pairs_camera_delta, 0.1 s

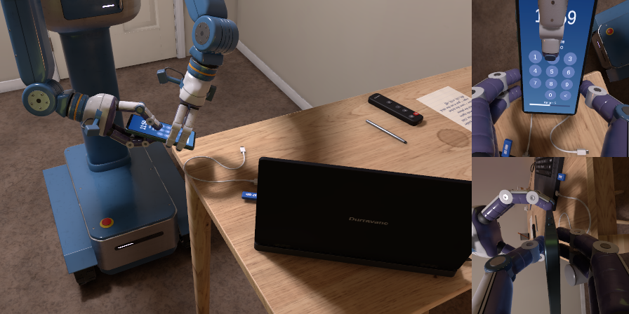R -181 -60 1003, 94 28 20, -34 81 48, 7, tips 0 -11 146, 12 13 146, -12 13 147. L -129 -52 1011, -38 80 46, -3 -51 86, 69, tips 0 44 145, 12 -42 147, -12 -42 147. Camera 705, 3 -77 -63

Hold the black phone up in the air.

R: position x=+0 y=+0 z=+0 grip=-7 thumb thumb_x=+0 thumb_y=+6 thumb_z=-2 index index_x=+0 index_y=-3 index_z=+0 middle middle_x=+0 middle_y=-3 middle_z=+0 | L: position x=+0 y=-1 z=-1 rotation rx=+0.0 ry=-0.1 rz=+0.1 grip=-15 thumb thumb_x=+0 thumb_y=-28 thumb_z=-6 index index_x=+0 index_y=+23 index_z=-4 middle middle_x=+0 middle_y=+24 middle_z=-4
